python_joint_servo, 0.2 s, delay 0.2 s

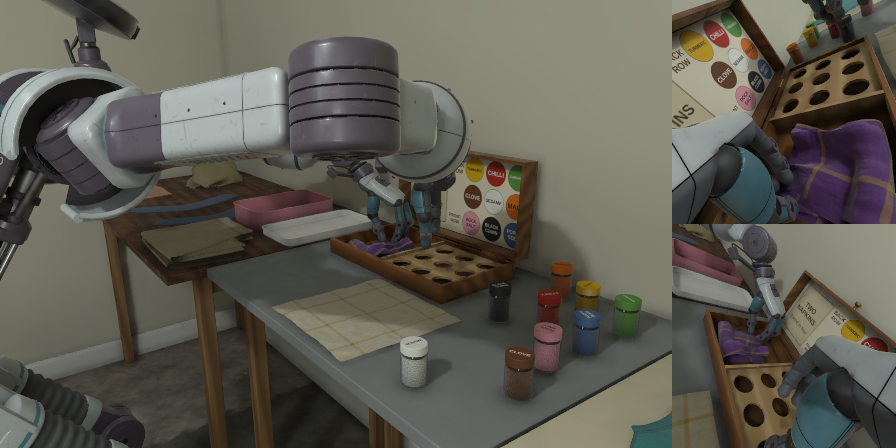R joints -24 107 45 113 102 -31 -11, 694 -324 135, 10 9 -99, 73 66 14, 49, tips 22 23 153, 30 93 154, 5 93 154. L joints 113 30 -92 84 90 -43 -10, 835 -43 33, 2 -5 -100, -47 88 -6, 17, tips 21 -39 153, 30 -77 155, 6 -76 154. Torso joints 376. Base. Camera -131 -1148 497, 56 78 -28, 81 -59 -4
right.servo_j([-0.427, 1.871, 0.786, 1.979, 1.789, -0.536, -0.197])
right.gripper.move(0.049)
right.move_thumb(0.022, 0.023, 0.153)
right.move_index(0.030, 0.093, 0.154)
right.move_middle(0.005, 0.093, 0.154)
left.servo_j([1.967, 0.516, -1.613, 1.459, 1.571, -0.746, -0.183])
left.gripper.move(0.017)
left.move_thumb(0.021, -0.039, 0.153)
left.move_index(0.030, -0.077, 0.155)
left.move_middle(0.006, -0.076, 0.154)
torso.move(0.376)
base.move(0.000, 0.000, 0.000)

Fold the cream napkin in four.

right.servo_j([-0.403, 1.878, 0.756, 1.979, 1.800, -0.526, -0.202])
right.move_thumb(0.021, 0.024, 0.153)
right.move_index(0.030, 0.092, 0.154)
left.servo_j([2.015, 0.532, -1.616, 1.492, 1.594, -0.770, -0.163])
left.gripper.move(0.019)
left.move_thumb(0.022, -0.038, 0.154)
left.move_middle(0.006, -0.077, 0.154)
